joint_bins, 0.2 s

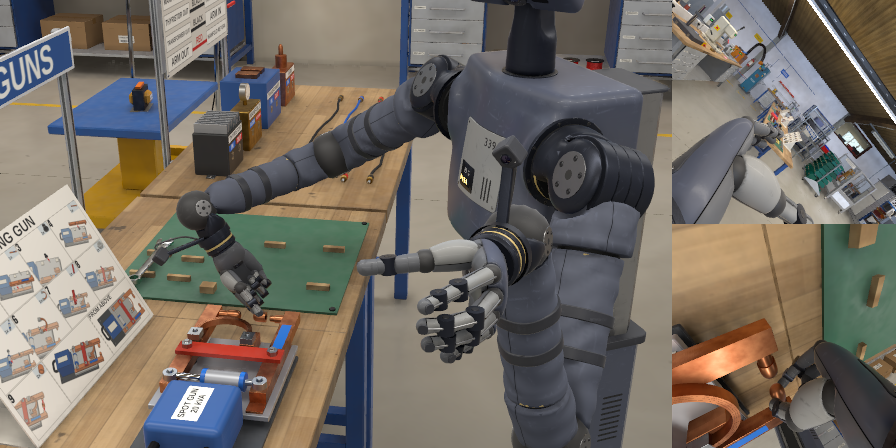R joints 31 51 -41 84 84 -104 111, 404 -289 46, -33 81 -49, -33 -58 -74, 6, tips 16 33 124, 16 62 125, 7 45 63, -10 43 56, -22 42 51. L joints 20 21 31 141 -6 -74 94, 462 489 501, 100 7 4, 8 -99 -11, 96, tips 15 12 123, 21 -106 124, 4 -106 125, -13 -107 122, -28 -104 102. Torso joints 775. Base. Camera 737 1124 872, -30 -86 -41, -95 33 -1

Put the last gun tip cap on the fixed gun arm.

128 127 128 127 127 129 127 0 128 128 128 128 128 128 128 128 128 128 128 128 128 128 128 128 128 128 128 128 128 128 255 128 128 128 128 128 128 128 128 128 128 128 128 128 128 128 128 128 128 128
